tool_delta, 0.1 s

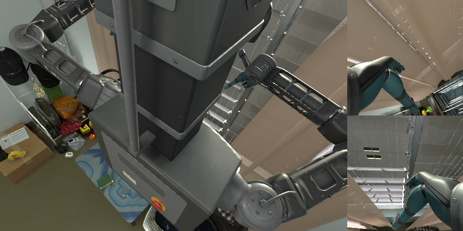R 337 518 639, -34 89 32, 82 12 55, 96, tips 15 -12 123, 21 106 124, 4 106 125, -13 107 122. L -209 482 930, -21 98 -1, -65 -15 -75, 96, tips 15 12 123, 21 -106 124, 4 -106 125, -13 -107 122. Base. Camera 1794, 9 77 64, 99 -11 0

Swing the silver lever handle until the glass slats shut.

R501501501502504499500 L500500500
